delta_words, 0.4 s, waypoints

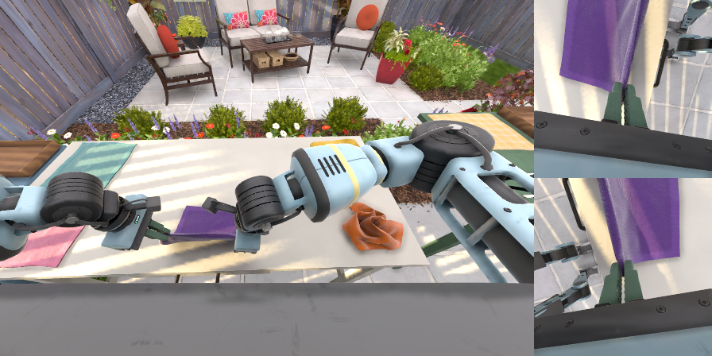R -65 462 176, -25 96 10, 2 -10 99, 6. L -271 462 180, 24 97 9, -3 10 -99, 6. Base. Head 0 52. Camera 1362, 0 78 62, 100 0 0

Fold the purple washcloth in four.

R away 40 tipnear 11 cw 2 close 1 L away 40 tipnear 11 cw 2 tipleft 1 close 1 B500500500 E501500
